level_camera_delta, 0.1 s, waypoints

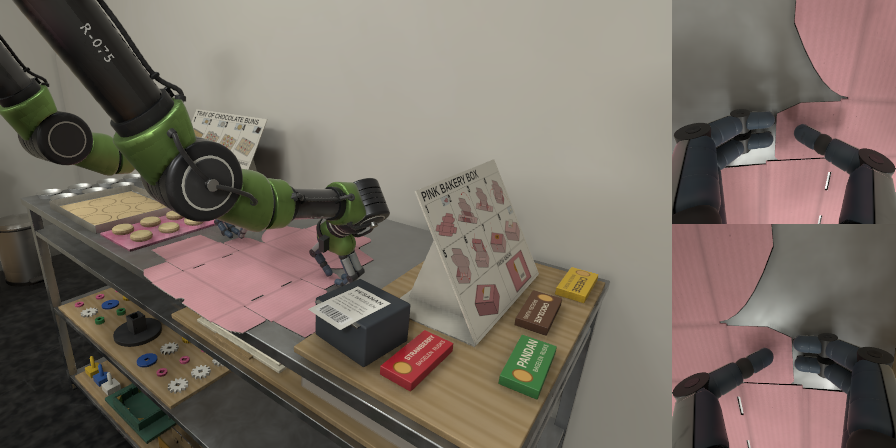R 7 456 862, 1 98 22, 76 14 -63, 20, tips 0 -19 130, 12 18 130, -12 18 130. L -256 456 1092, 22 98 3, 73 -14 -67, 19, tips 0 19 129, 12 -18 130, -12 -18 130. Base. Camera 463, 1 35 94, 100 -2 0

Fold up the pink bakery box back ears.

R500498498500500500499t500500500i500499500m500499500 L499500501500500500501t500501500i500500500m500500500 B500500500
